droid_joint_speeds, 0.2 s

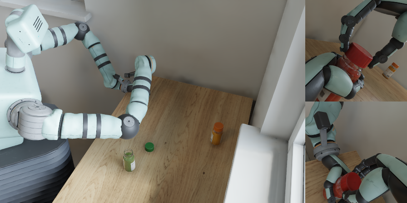R joints 85 37 -47 85 103 -84 15, 605 -4 98, -1 -1 -100, 38 93 -1, 32, tips 12 16 104, 19 61 105, 3 60 105. L joints 100 42 -115 94 112 51 44, 607 -43 48, 6 -99 -13, -100 -6 0, 0, tips 14 -36 100, 20 -44 101, 4 -34 99. Torso joints 116. Camera 190 -1030 997, 31 67 -67, 91 -41 0

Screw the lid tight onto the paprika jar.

[0.13, 0.11, -0.38, 0.65, -1.24, -0.22, 2.88, 0.79, 0.002, 0.027, -0.014, -0.002, -0.014, -0.008, 0.001, -0.007, -0.002, 0.02, 0.01, 0.00, 0.01, 0.01, 0.00, -0.01, 1.00, 0.000, 0.000, 0.000, 0.000, 0.000, 0.000, 0.000, 0.000, 0.000, -0.004]
